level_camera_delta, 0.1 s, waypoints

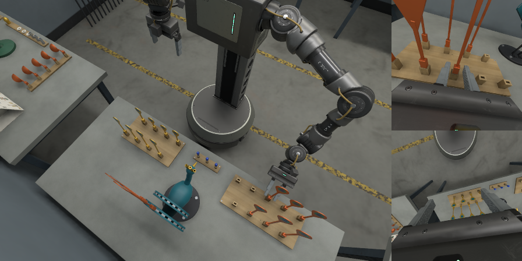R -135 617 667, 0 100 0, 81 0 -59, 110. L 287 982 159, -51 37 -77, -83 0 55, 30. Base. Camera 1031, -3 90 44, 100 4 0

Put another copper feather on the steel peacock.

R500500500 L497502495500500500500 B500500499
